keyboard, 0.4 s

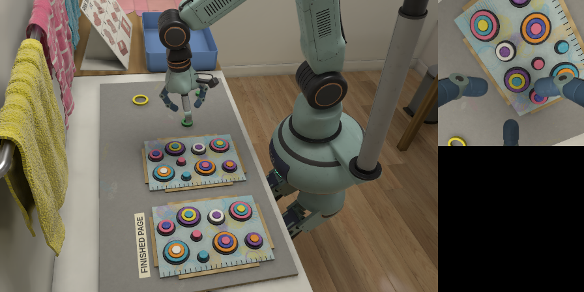R -31 663 842, 16 99 3, -75 14 -64, 54, tips 0 -35 137, 30 18 136, -30 18 136. Base. Camera 839, 6 68 73, 100 -9 0

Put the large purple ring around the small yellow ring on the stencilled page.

> d68 r11 s18 q5 l6 x1
